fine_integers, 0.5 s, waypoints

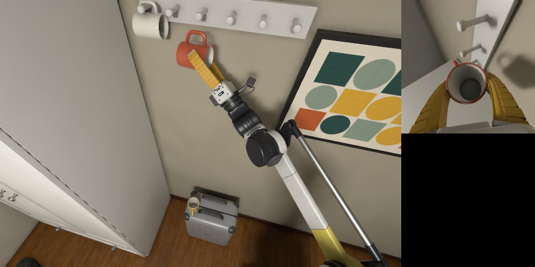R 783 -1 1670, 84 20 51, 48 -70 -53, 75. Camera 271 281 2002, 55 -32 -77, -49 -87 1
78316,-116,167014,-12430,2700,-20075,7494

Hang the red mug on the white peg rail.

79536,-1354,171910,-11845,2482,-20323,6386
